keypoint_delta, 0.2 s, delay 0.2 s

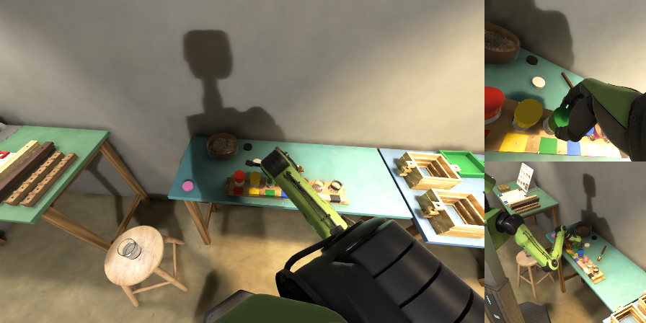R 123 612 454, 0 100 0, 40 0 92, 37, tips 14 17 124, 24 69 125, 6 68 125, -10 43 56. Base. Head -30 49. Camera 701, 0 76 66, 100 0 0

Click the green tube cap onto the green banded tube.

R499490499506500514496500486t502530492i498484495m500486495r500500500 E500500
